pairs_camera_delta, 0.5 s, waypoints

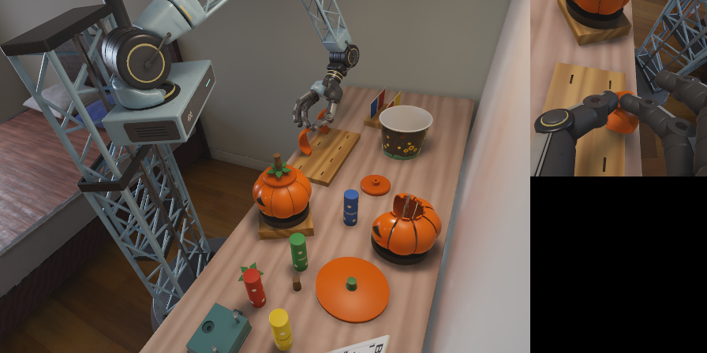R 171 -191 1223, -43 90 1, -85 -41 33, 0, tips 0 -12 175, 30 51 178, 0 11 175, -30 50 178. Base. Camera 818, -14 -76 -64

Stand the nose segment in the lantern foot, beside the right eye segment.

position x=+26 y=-10 z=-185 rotation rx=-0.3 ry=-2.9 rz=-2.7 thumb thumb_x=+0 thumb_y=+7 thumb_z=-3 index index_x=+0 index_y=+1 index_z=+1 middle middle_x=+0 middle_y=-11 middle_z=-5 ring ring_x=+0 ring_y=+0 ring_z=+0 | base forward=+0 left=+0 turn_left=+0.0
